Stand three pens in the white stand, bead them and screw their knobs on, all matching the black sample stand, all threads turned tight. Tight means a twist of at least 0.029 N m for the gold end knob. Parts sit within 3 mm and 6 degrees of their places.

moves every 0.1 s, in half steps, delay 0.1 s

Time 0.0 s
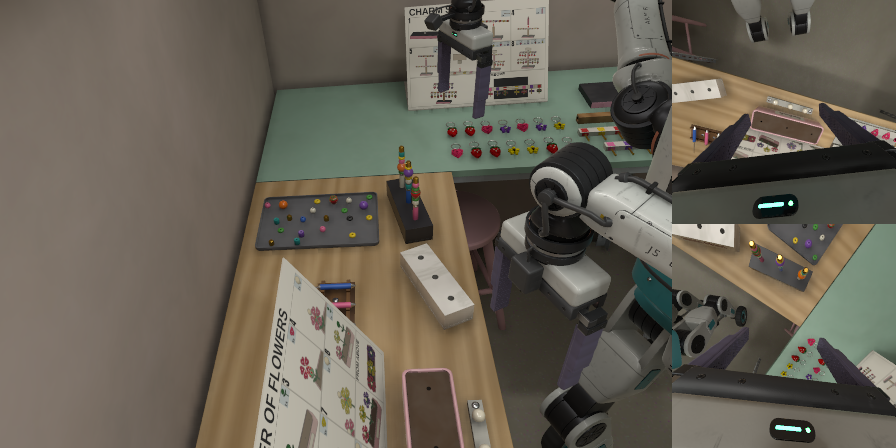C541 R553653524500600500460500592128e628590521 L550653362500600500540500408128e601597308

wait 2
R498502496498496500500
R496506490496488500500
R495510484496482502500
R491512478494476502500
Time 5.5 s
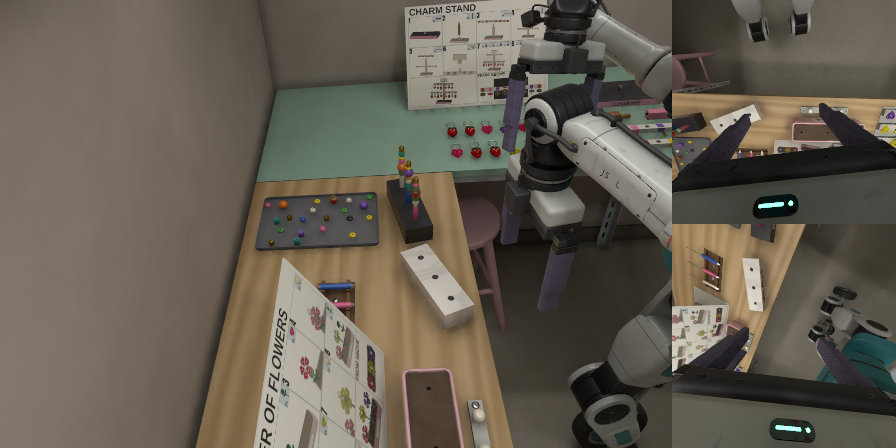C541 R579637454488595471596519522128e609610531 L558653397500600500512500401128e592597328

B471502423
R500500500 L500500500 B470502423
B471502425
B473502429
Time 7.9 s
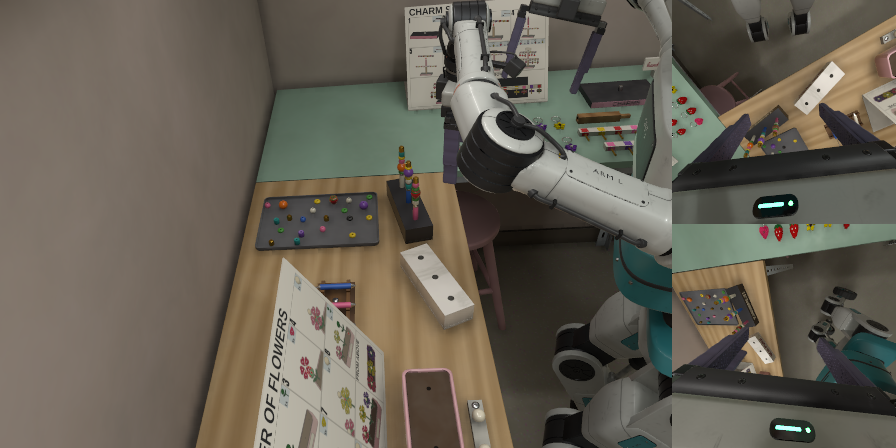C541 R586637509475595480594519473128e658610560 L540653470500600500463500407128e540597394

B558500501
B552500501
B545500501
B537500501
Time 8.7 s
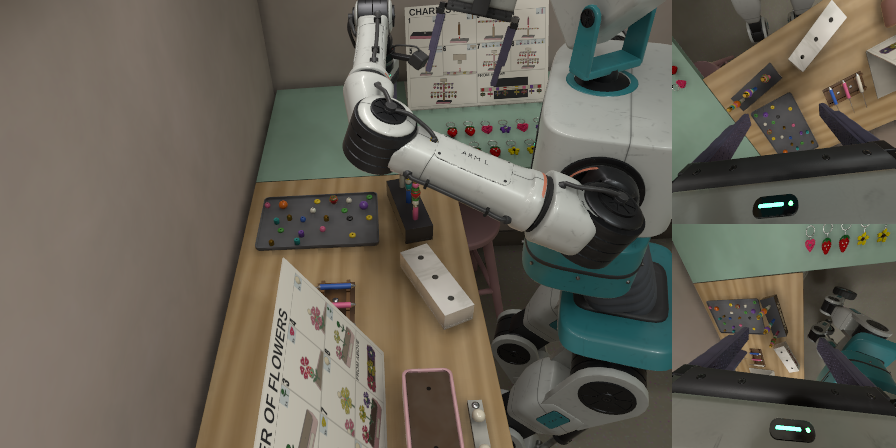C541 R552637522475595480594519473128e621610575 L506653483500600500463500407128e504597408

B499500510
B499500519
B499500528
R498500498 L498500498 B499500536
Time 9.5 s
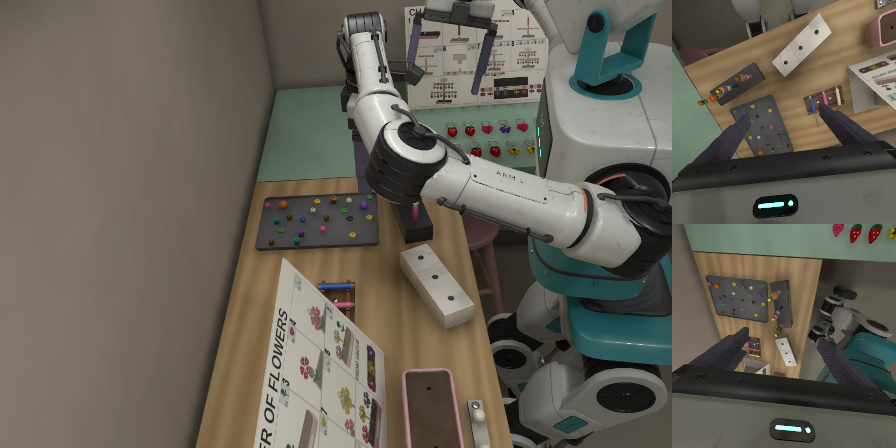C541 R538637509480595476598519493128e594610575 L501653460500600500483500402128e514597387

B497499568
B496499573
R500500500 B496500576
B496500578
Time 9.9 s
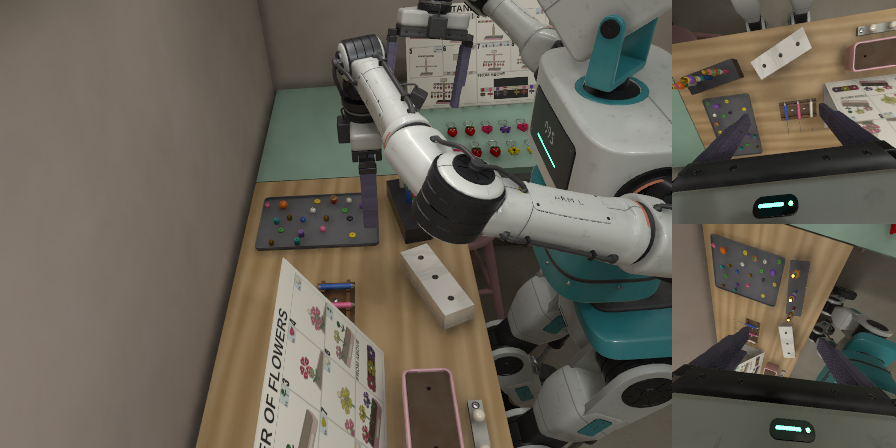C541 R527637494485595472597519512128e573610570 L500653439500600500502500400128e524597372

B496500580
B496500581
R500500500 B496500581
B496499580
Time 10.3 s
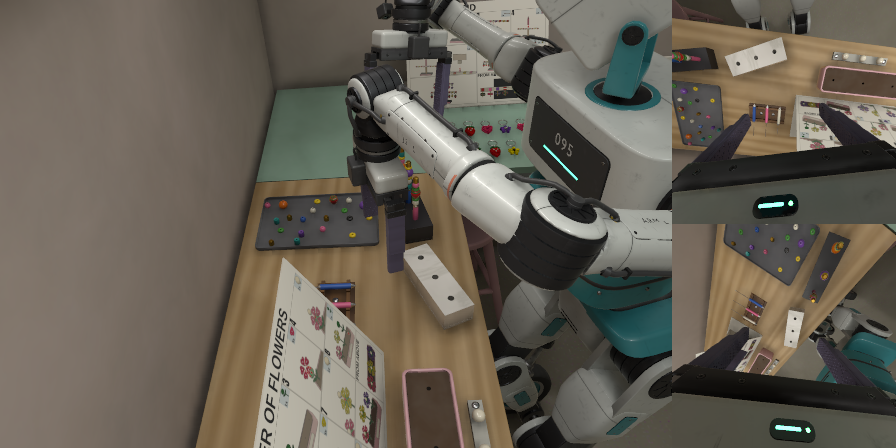C541 R517637469493595469590519538128e537610553 L506653409500600500529500404128e550597349

B497499577
B497500574
B497500571
B496500566
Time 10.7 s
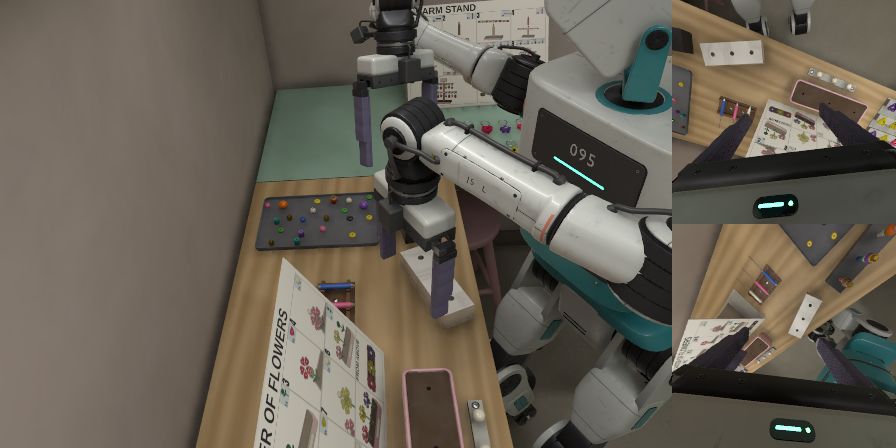C541 R513637447500595468579519558128e514610533 L517653386500600500550500414128e574597338

B497500560
B497500554
B498500548
B498500540
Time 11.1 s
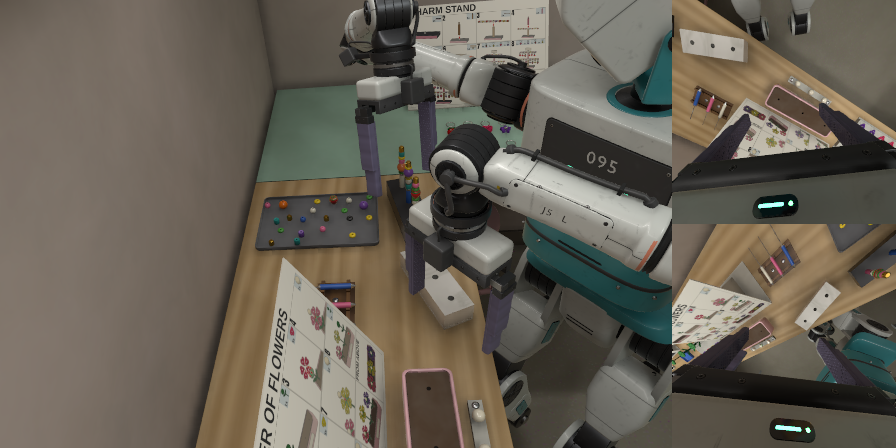C541 R514637432505595469569519569128e503610520 L527653373500600500563500422128e588597334

B499500532
R500500502 L498500502 B499500524
B499500516
R500500502
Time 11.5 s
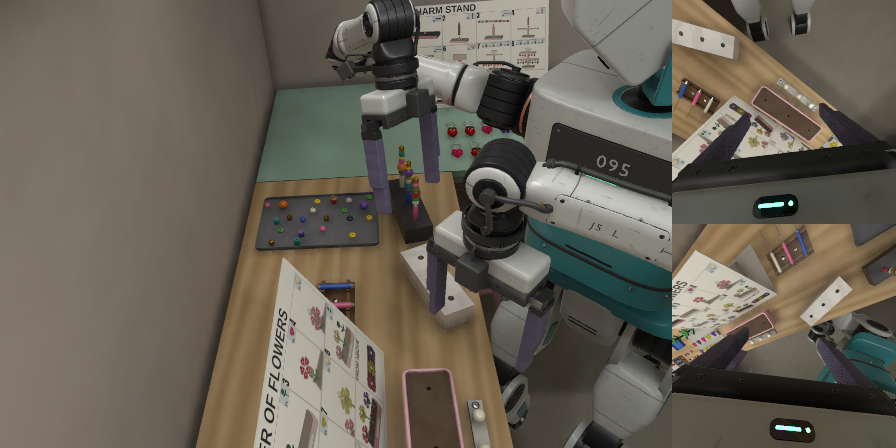C541 R516637423508595469563519575128e495610508 L533653365500600500570500428128e600597333

L500500502
hold
hold
hold
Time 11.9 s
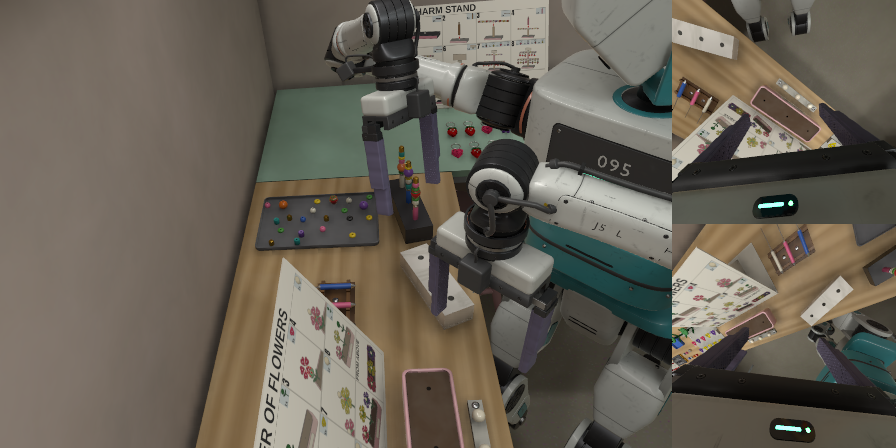C541 R516637423508595469562519576128e495610507 L534653365500600500570500429128e601597333

R484514501500494498460 L494494488500500500460
R466530501502488496460 L489486474500500500460
R446546500504480492460 L482478455500500500460
R430556501504474490500 L476472441500500500460
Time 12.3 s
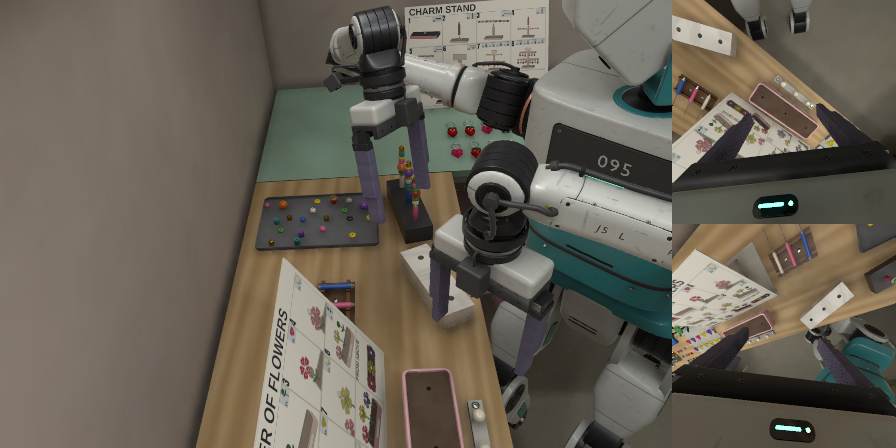C541 R509643423514595472556516581128e495614508 L532650360500600500570500429097e601597333

R422564503504472490500 L474470437500500500460
R422566503506472492460 L474472441500500500460
R422564501506470492460 L480478453498500500463
R420564501504470490460 L487486467
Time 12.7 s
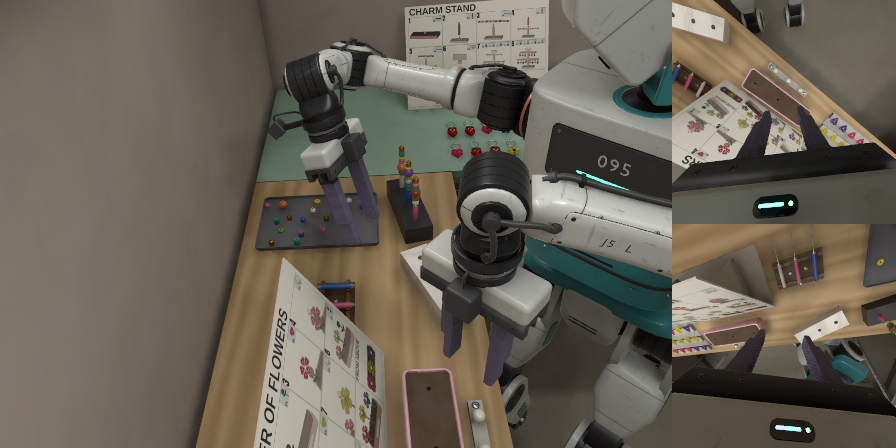C541 R492657424528594480537509592049e493618505 L526644347500600501570500429030e598596336

R422564503504470490465 L495492484
R424566503506470492500
R432566499506472492500e482506439 L500500500
R442570496504476494500
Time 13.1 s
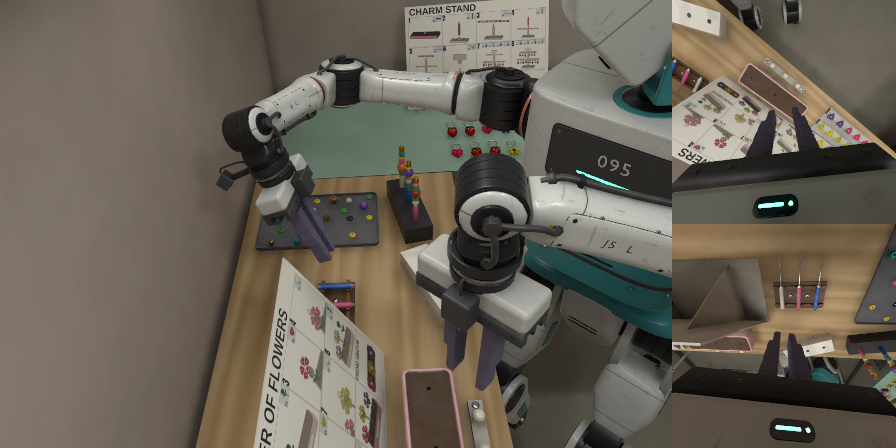C541 R476671424539592491516503599014e488621493 L526643345500600500570500429030e597596337

R450578490502482496500
R456590486502488498500
R463596481502492500500
R473592479502492500500
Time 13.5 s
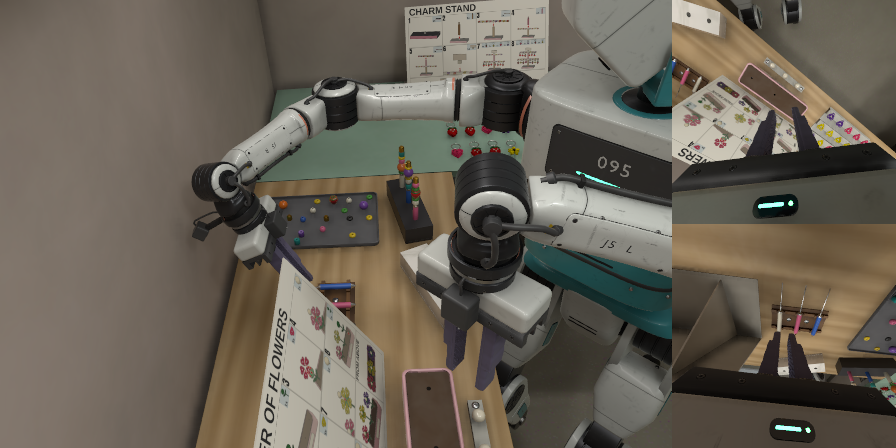C541 R466690422543590497506501600014e486627480 L526643345500600500570500429030e597596337

R481574483
R486550487500496502500
R492524494
hold
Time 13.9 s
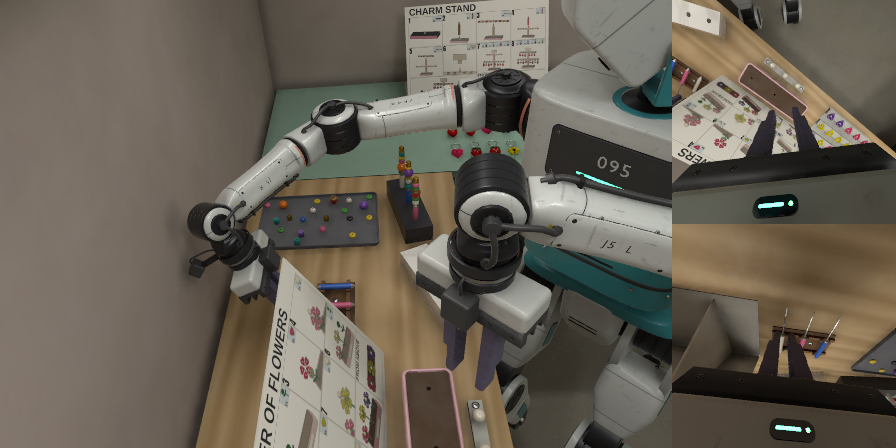C541 R463702419544590499502500600014e486632473 L526643345500600500570500429030e597596337

hold
hold
R500500498500500500500
hold
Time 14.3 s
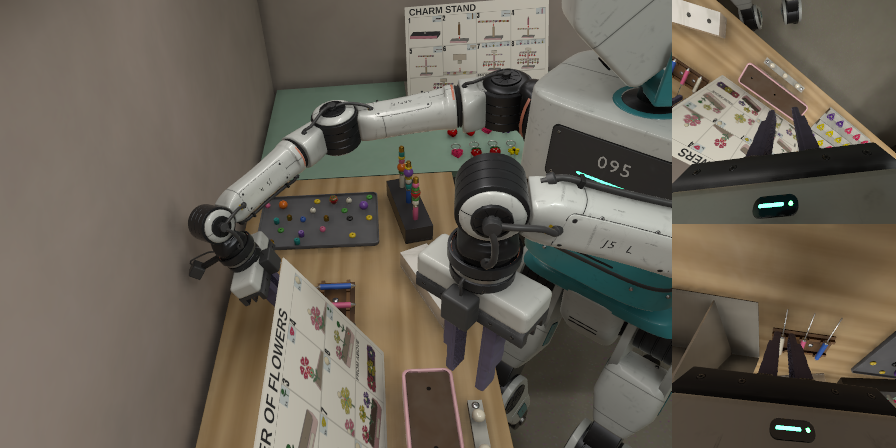C541 R463702419543590499502500600014e486632473 L526643345500600500570500429030e597596337

hold
hold
R500512500
R498526498
R498536498
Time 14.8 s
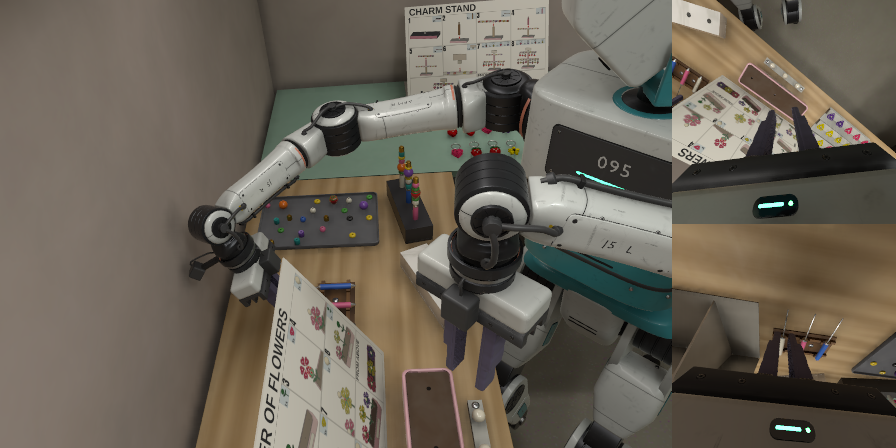C541 R463703419543590499502500600014e486633473 L526643345500600500570500429030e597596337

R500538500
R500532500
R500522500
hold
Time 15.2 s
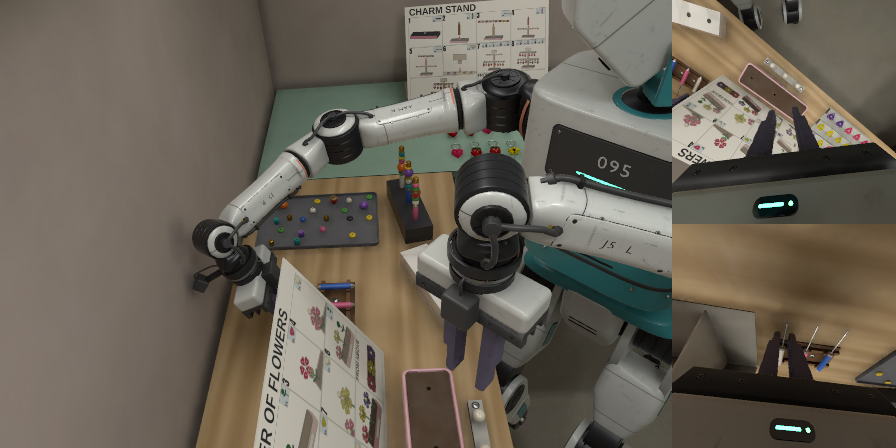C541 R463711419543590499502500600014e487636471 L526643345500600500570500429030e597596337

R500502500
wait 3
R500500500500500500486
hold
hold
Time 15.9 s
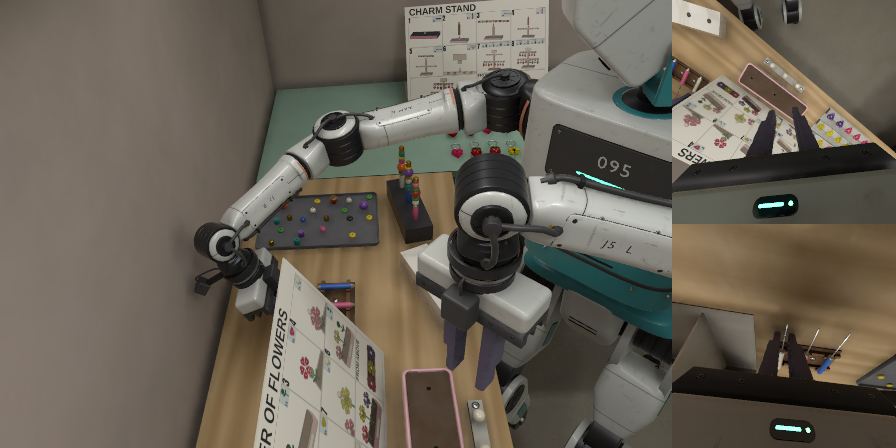C541 R463712419543590499502500600014e487637471 L526643345500600500570500429030e597596337

hold
hold
hold
R500488500
R500468502
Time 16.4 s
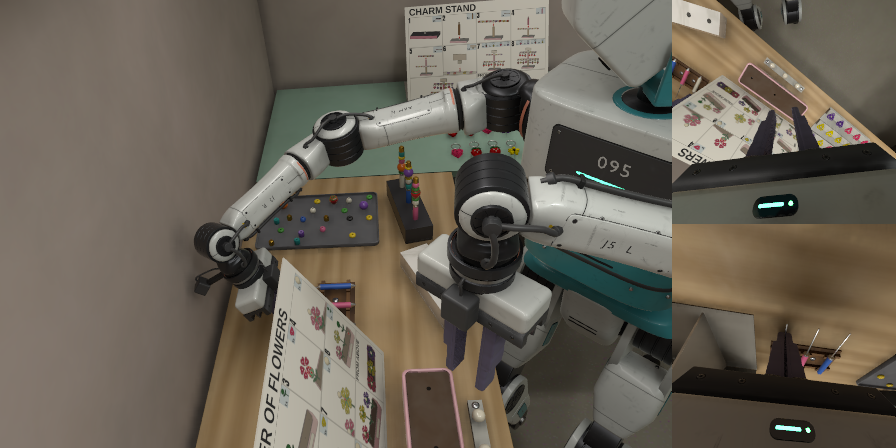C541 R463712419543590499502500600001e487636471 L526643345500600500570500429030e597596337

R504444510502502502500
R509424522506506506500
R517414531508508510500
R524412541512512512500
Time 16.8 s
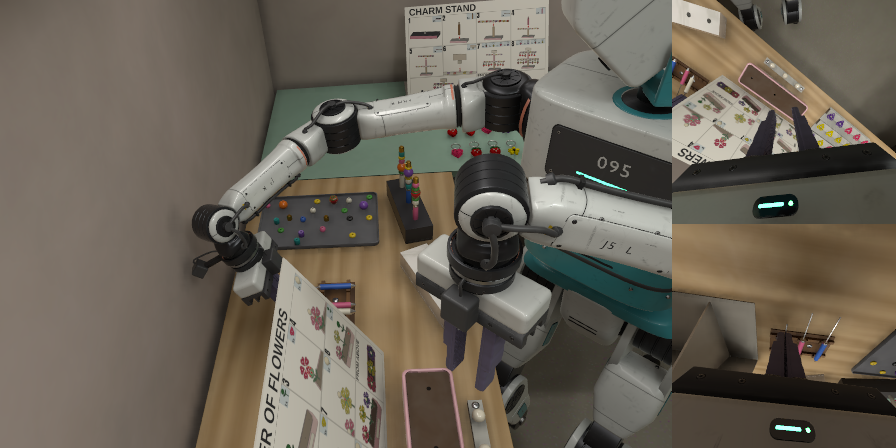C541 R464701421541591500504498600001e486631477 L526643345500600500570500429030e597596337

R526412545513514515500e508456564 Le500500498
R528412545515514517500
R532426543517516519500
R535450539519518519500
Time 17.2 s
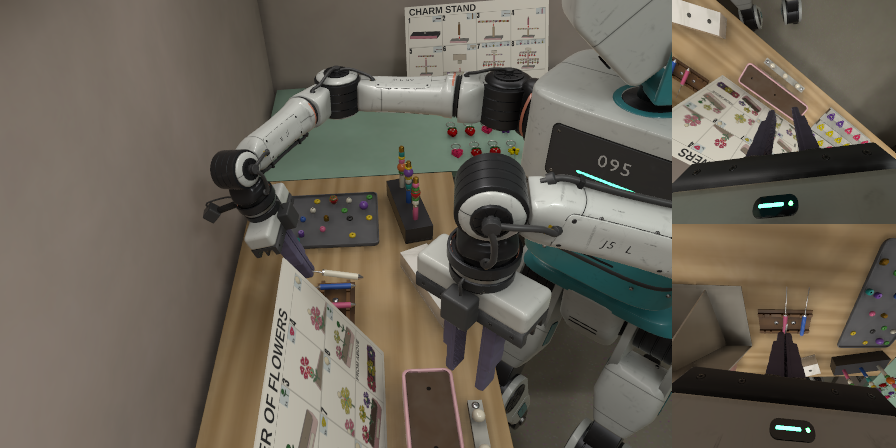C541 R470679432527596506516489598001e489621494 L526643345500600500570500429030e597596337

R535472533519518521500
R535488527519518521500
R537498525519518521500
R537500523521518521500
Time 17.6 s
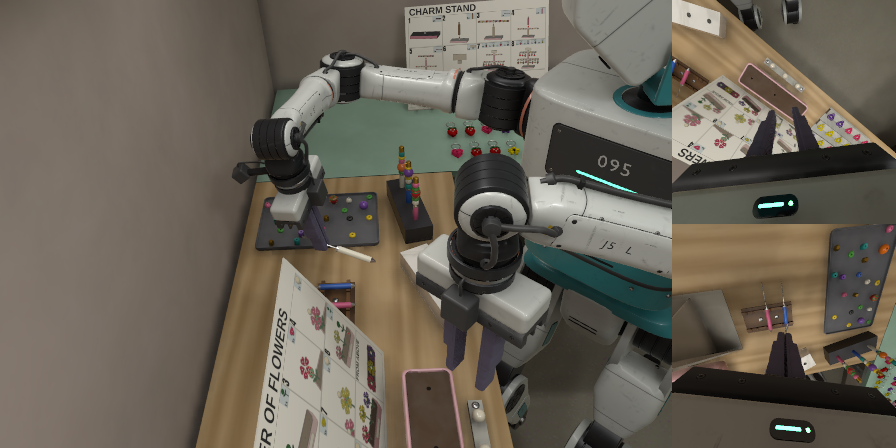C541 R477674438514598515530481593001e490619498 L526643345500600500570500429030e597596337

R535500523521518523500e500488498
R535502523519518523500e500482494 Le504494500
R539502523519518523500e498480490
R545502524519520521500e497478480
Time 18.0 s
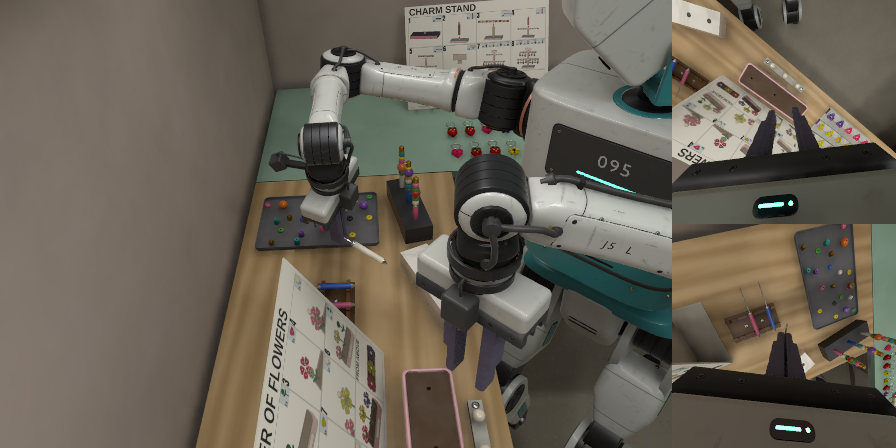C541 R486674444498595531549474583001e490616497 L526643345500600500570500429030e598595337

R543500522519520521500e497472476
R537498519519518523500e495472466
R533498515519518523500e496468456
R536500513519520523500e496464450
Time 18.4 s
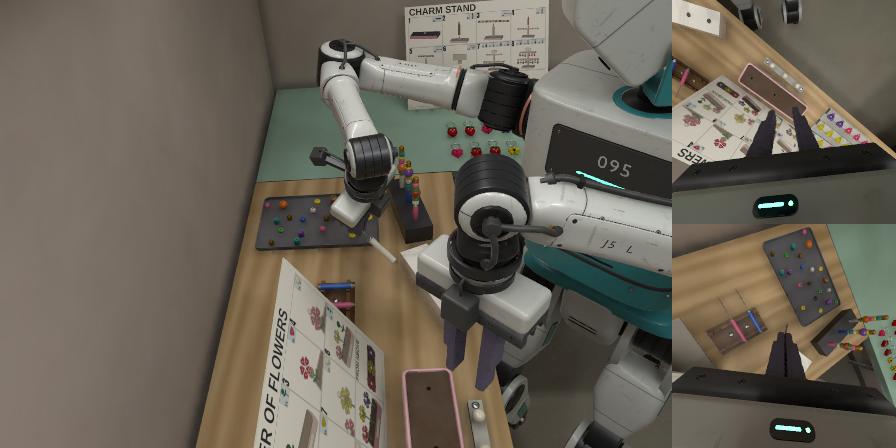C541 R495674449487588545565473571001e489609490 L526643345500600500570500429030e598595337

R536500511519520523500e498464440
R538498511519518521500e500464438
R540498512517518521500e507464432
R540498512517520523500e511464428
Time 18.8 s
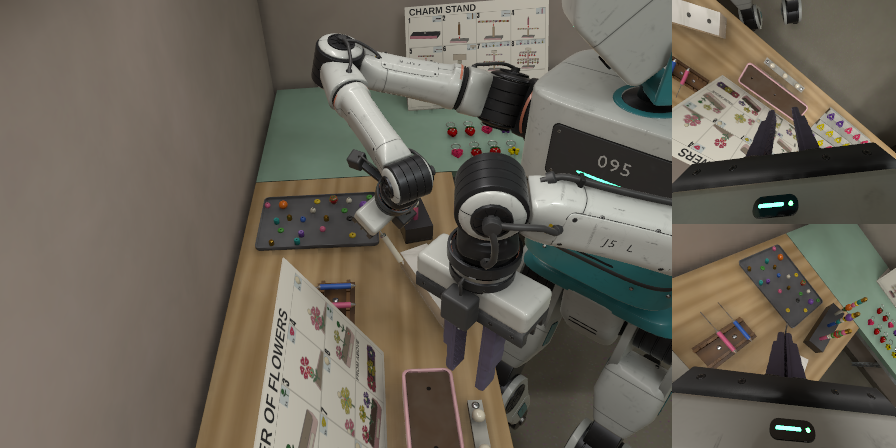C541 R502674451480579558577476559001e489603480 L526643345500600500570500429030e598595337

R540498512519520523500e515464423
R542498512519518523500e521466419
R542498512519518523500e521476423
R542498512517520523500e519494429
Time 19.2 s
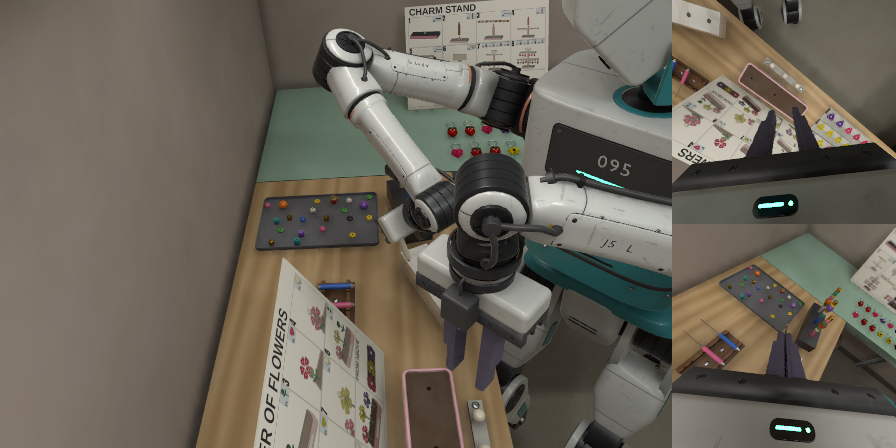C541 R511673454476565572588484544001e493595463 L526643345500600500570500429030e598595337

R542498512517520523500e517504433
R542498510517518521500
R536498507515516519500
R526498507511512514500
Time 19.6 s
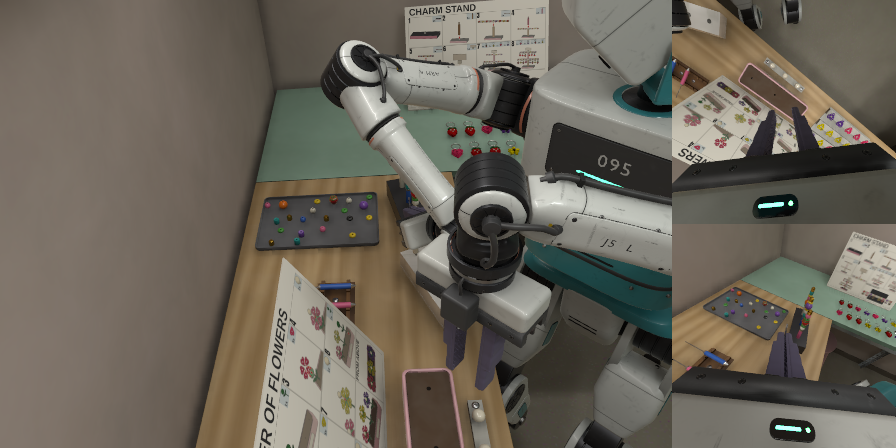C541 R521673456477549584596496528001e498596445 L526643345500600500570500429030e598595337

R516498505508508508500
hold
R502500500
hold
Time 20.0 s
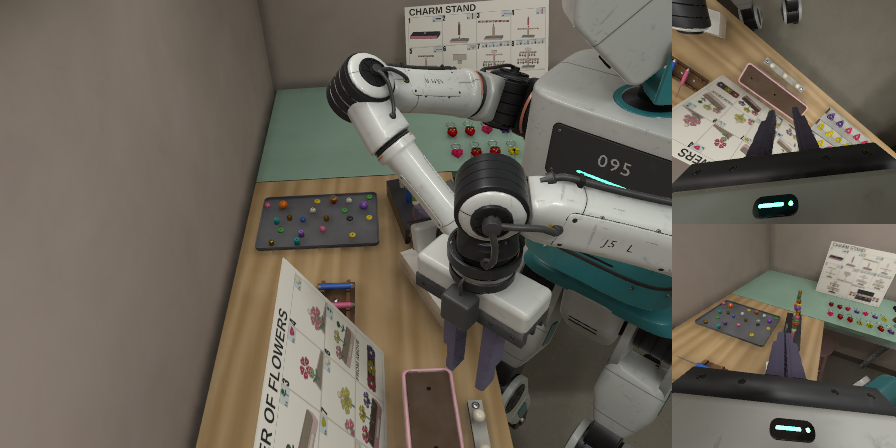C541 R524672457479543588597500523001e499597442 L526643345500600500570500429030e598595337

hold
hold
R502512500
R502526500
R502532500
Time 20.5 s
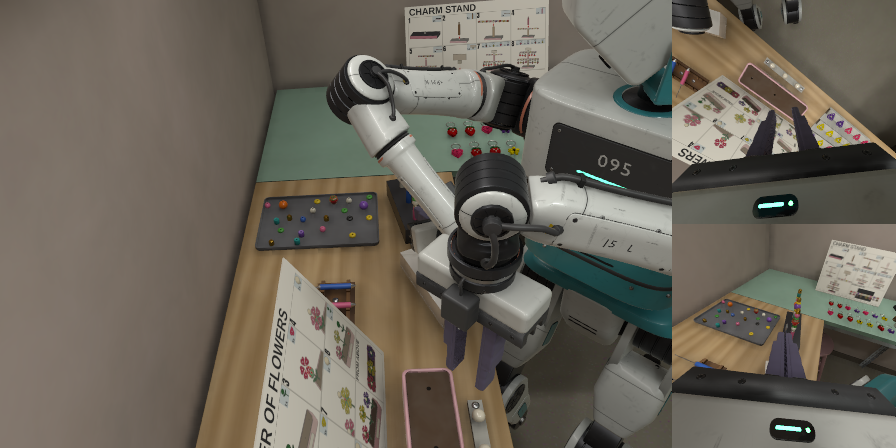C541 R524675457479543588597500523001e498599441 L526643345500600500570500429030e598595337

R500532500
R500534500
R500534500
R500532500
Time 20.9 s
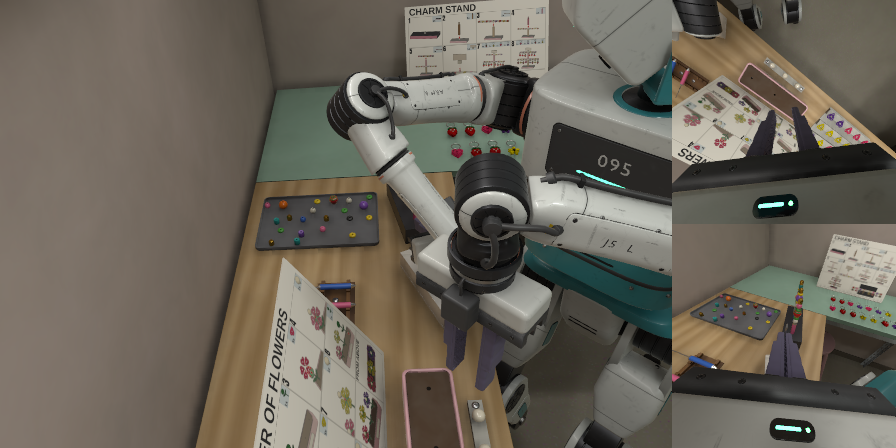C541 R524683457479543588597500524001e498604438 L526643345500600500570500429030e598595337

R500530500
R500518500
R500506500
hold
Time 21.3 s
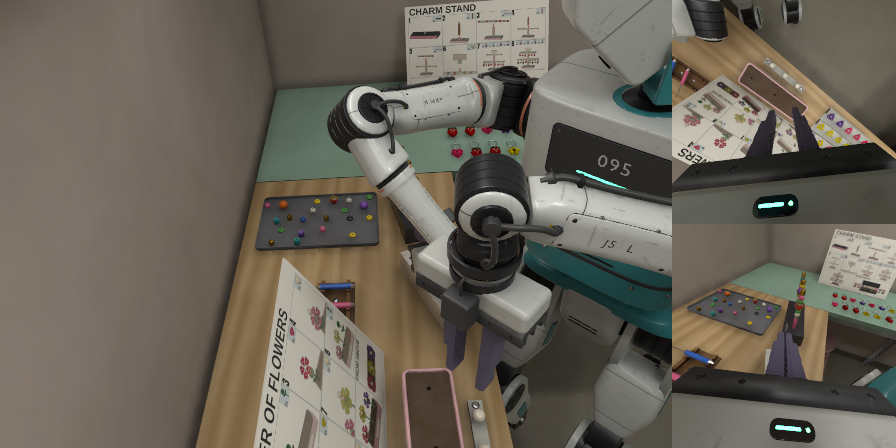C541 R524687457479543588597500524001e498607436 L526643345500600500570500429030e598595337

hold
R500500500500500500522
hold
hold
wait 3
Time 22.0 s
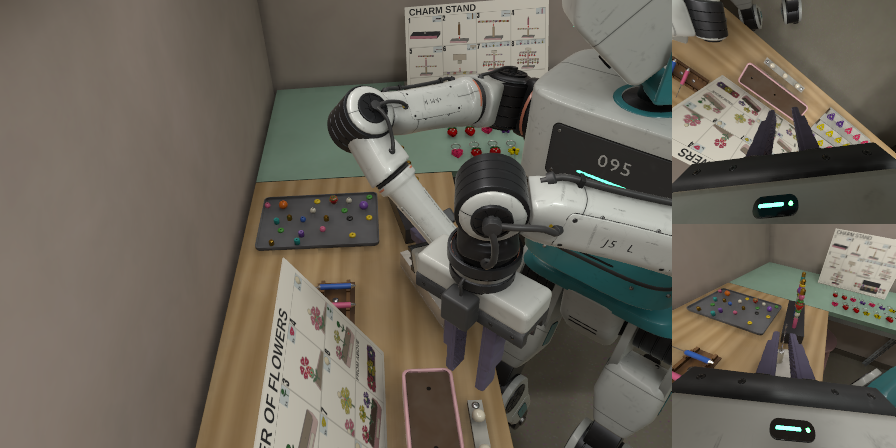C541 R524687457479543588597500524023e498607436 L526643345500600500570500429030e598595337

R502498496
R505490480
R507482462
R504476446496498496500
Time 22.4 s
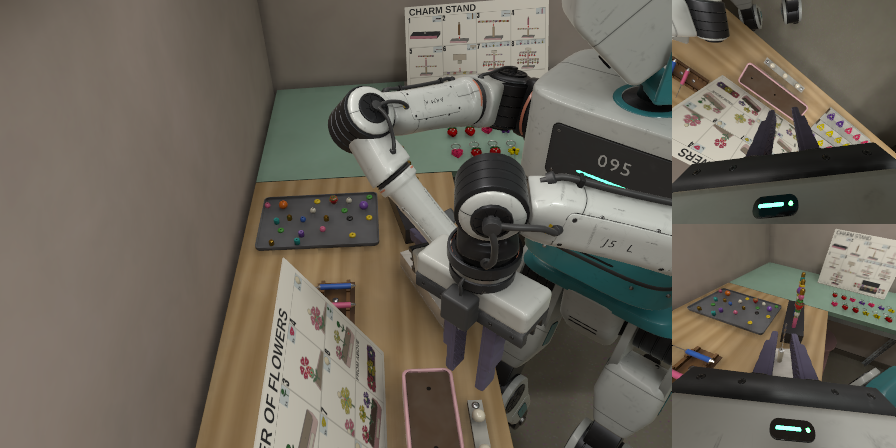C541 R525685454479543588597500524023e499607434 L526643345500600500570500429030e598595337

R496478442494494492500
R485492461489490486500
R479506483483486479500e487480534
R472512495479484475500
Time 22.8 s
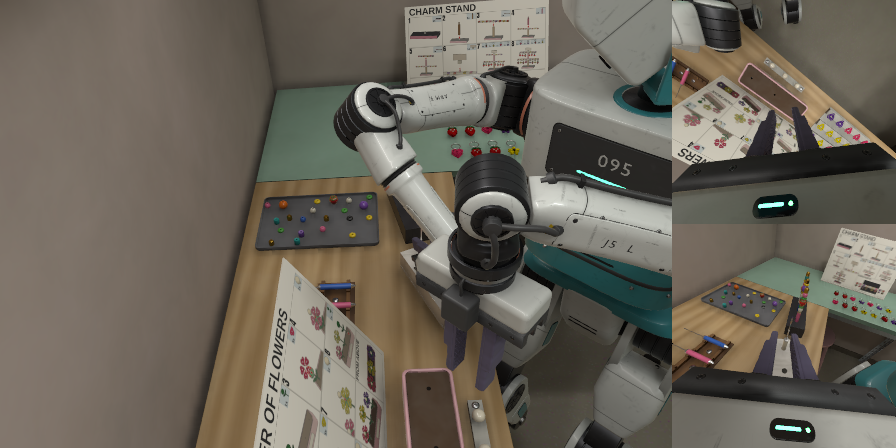C541 R523682444478551583595494529023e499603436 L526643345500600500570500429030e598595337

R468516499479482475500
R468518501479482475500
R468518501481484475500
R466516499481484475500
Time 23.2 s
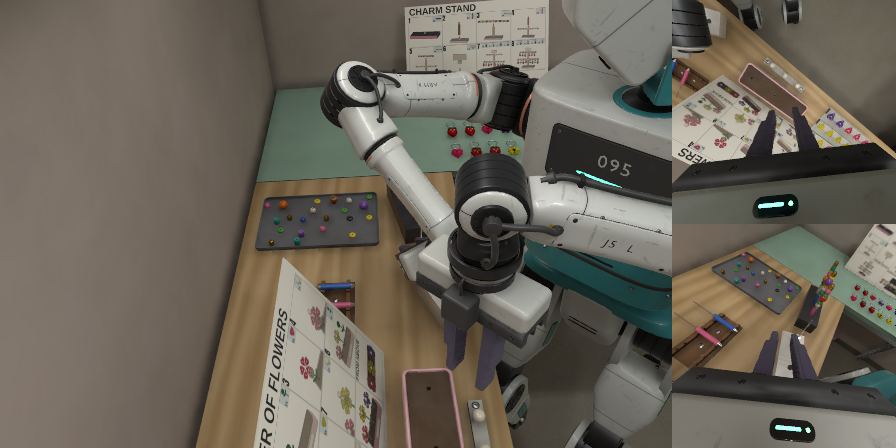C541 R516686444479568571588482543023e493601451 L526643345500600500570500429030e598595337

R468516499479482475500
R468514501479482475500
R468514501481484475500
R468516499481484475500
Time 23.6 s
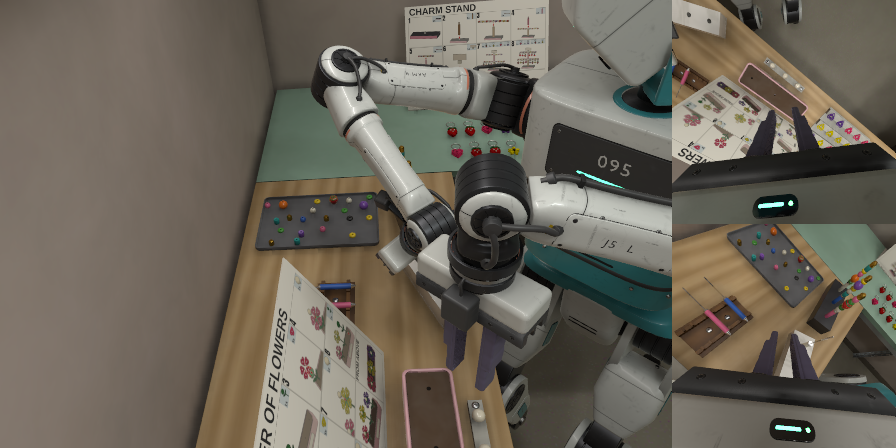C541 R510689444484580559579474556023e490602465 L526643345500600500570500429030e598595337

R470516499479482475500
R470514499479482477500
R470514499481484477500
R470514499481484475500
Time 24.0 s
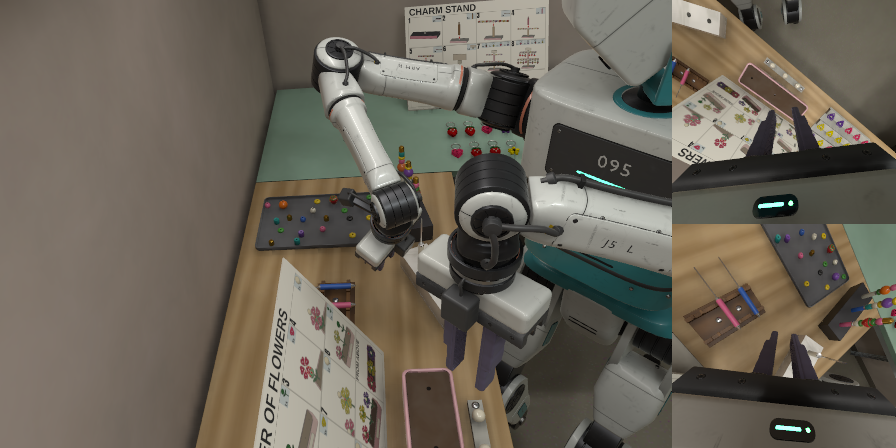C541 R503692444495591542563470571023e489608486 L526643345500600500570500429030e598595337

R470512499479482475500
R470512499479482475500
R470512501481482475500
R472512501481484475500e511514538
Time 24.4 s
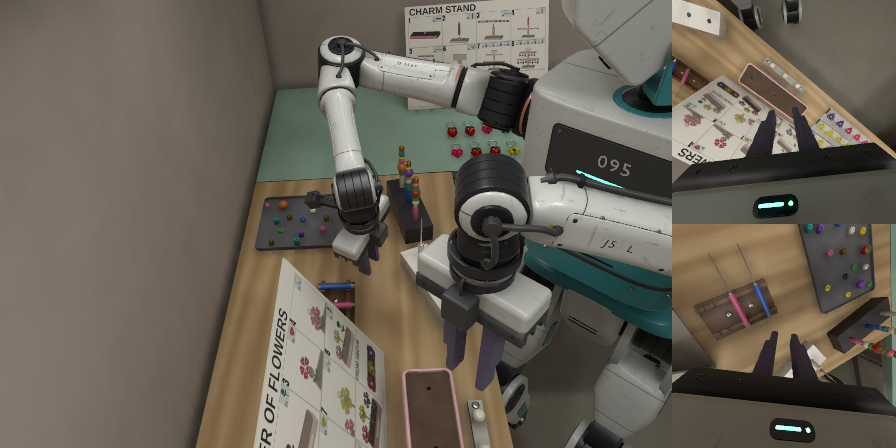C541 R497695443507595529550471582023e490612496 L526643345500600500570500429030e598595337

R472510499479484475500
R470510499479482477500
R472510501481482477500
R472510501481482475500
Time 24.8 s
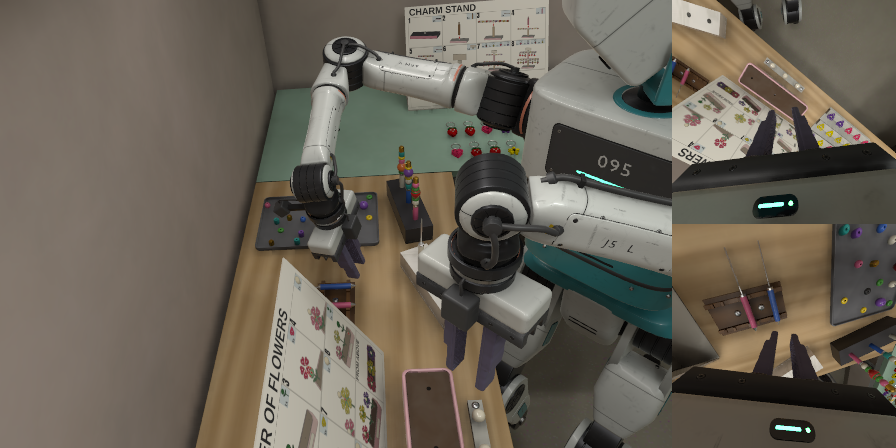C541 R490697443523596516533476591023e492615503 L526643345500600500570500429030e598595337

R472510501479484475500
R472510501479484475500
R472508501481482475500
R472508501481482477500
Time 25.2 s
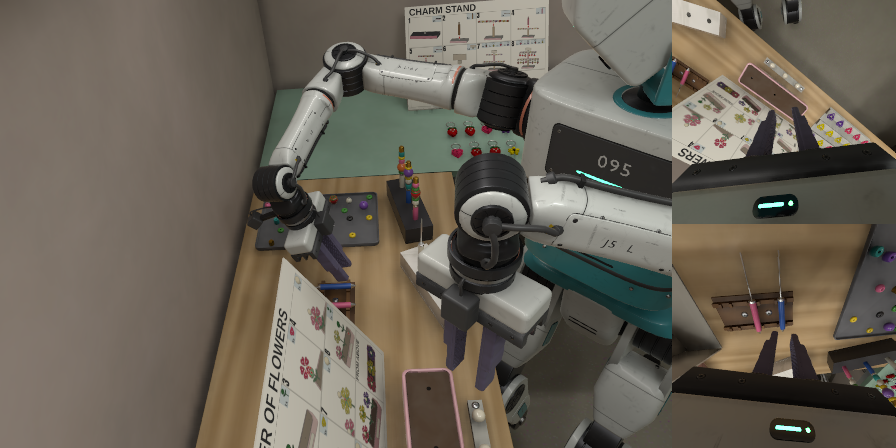C541 R484699444540591506518486597023e492618503 L526643345500600500570500429030e598595337

R474508501481484479500
R480506501485488483500
R486502501490492488500
R492502500494494494500
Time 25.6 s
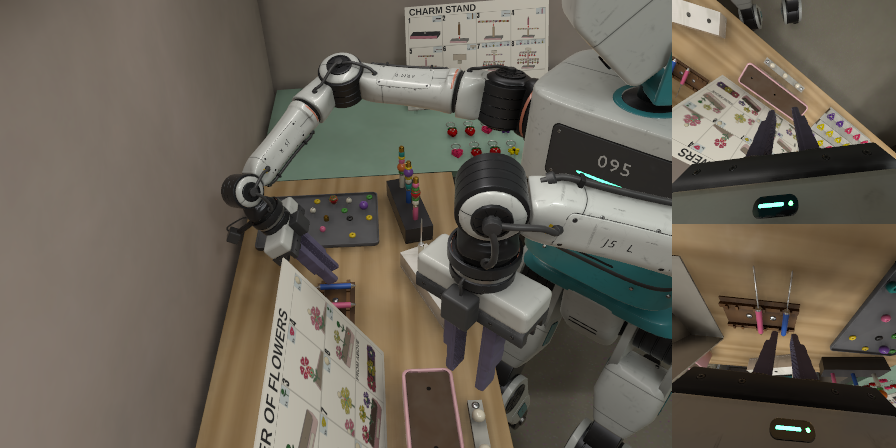C541 R479701444554584499505498600023e490621498 L526643345500600500570500429030e598595337

hold
R500500500
hold
hold
